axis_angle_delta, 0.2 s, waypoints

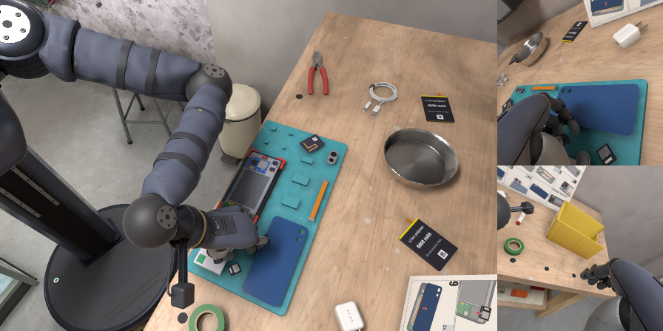R 373 13 280, 0 0 -100, 100 0 0, 96, tips 15 -12 123, 21 106 124, 4 106 125, -13 107 122, -28 104 102. L 522 308 30, 0 1 -100, -41 -91 -1, 13, tips 17 -27 106, 17 -66 108, 6 -43 74, -10 -40 66, -21 -39 60. Base. Camera 700 217 616, -45 33 -83, 66 75 -6

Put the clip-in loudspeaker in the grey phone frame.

right position: 0.0 0.0 0.0
left position: 0.6 -1.3 0.0; rotation: -0.08 0.02 1.00 10.1; gripper: 1.3; thumb: 0.1 0.0 0.0; index: 0.1 -0.1 0.0; middle: 0.0 0.0 0.0; ring: 0.0 0.0 0.0; little: 0.0 0.0 -0.1
base: 0.0 0.0 0.0
